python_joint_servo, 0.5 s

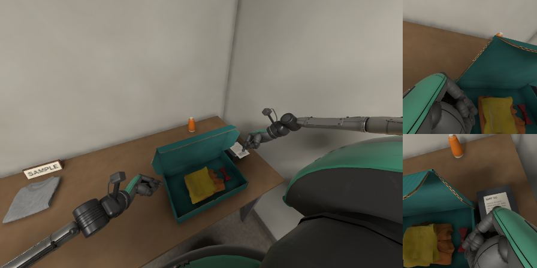R joints 32 94 -63 94 133 -40 12, 376 -410 208, -15 74 -66, 85 -25 -47, 0, tips 21 44 81, 17 48 125, 6 44 75, -10 40 66, -23 39 60. L joints 39 53 -76 121 24 -34 112, 376 -8 203, -8 -80 -59, -97 -8 23, 0, tips 21 -44 80, 17 -48 125, 6 -44 74, -10 -40 66, -22 -39 60. Torso joints 421. Base. Head -26 41. Camera 78 -37 688, 67 -33 -66, -43 -90 0
right.servo_j([0.560, 1.634, -1.105, 1.647, 2.326, -0.696, 0.210])
right.gripper.move(0.000)
right.move_thumb(0.021, 0.044, 0.081)
right.move_index(0.017, 0.048, 0.125)
right.move_middle(0.006, 0.044, 0.075)
right.move_ring(-0.010, 0.040, 0.066)
right.move_little(-0.023, 0.039, 0.060)
left.servo_j([0.681, 0.927, -1.322, 2.118, 0.412, -0.592, 1.951])
left.gripper.move(0.000)
left.move_thumb(0.021, -0.044, 0.080)
left.move_index(0.017, -0.048, 0.125)
left.move_middle(0.006, -0.044, 0.074)
left.move_ring(-0.010, -0.040, 0.066)
left.move_little(-0.022, -0.039, 0.060)
torso.move(0.421)
base.move(0.000, 0.000, 0.000)
head.move(-0.449, 0.719)

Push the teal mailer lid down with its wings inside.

right.servo_j([0.582, 1.682, -1.087, 1.573, 2.406, -0.793, 0.181])
right.move_thumb(0.022, 0.045, 0.081)
right.move_middle(0.006, 0.043, 0.075)
left.servo_j([0.736, 1.062, -1.299, 2.241, 0.514, -0.687, 2.037])
left.move_middle(0.006, -0.043, 0.075)
